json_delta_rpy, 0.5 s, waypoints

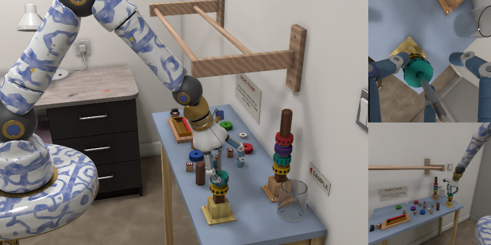R 572 64 151, 39 4 -92, 55 -81 20, 65, tips 0 -41 147, 35 20 146, -35 21 147. Base. Camera 492 -912 799, -2 89 -46, 100 2 -1

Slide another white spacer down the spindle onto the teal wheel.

{"arm": {"position": {"x": -3.7, "y": -0.6, "z": 76.8}, "rotation": {"roll": 0.0, "pitch": -0.1, "yaw": 0.1}, "thumb": {"thumb_x": 0.0, "thumb_y": -0.2, "thumb_z": 0.0}, "index": {"index_x": -0.3, "index_y": -0.3, "index_z": 0.3}, "middle": {"middle_x": 0.2, "middle_y": -0.1, "middle_z": 0.0}}, "base": {"forward": 0.0, "left": -0.1, "turn_left": 0.0}}
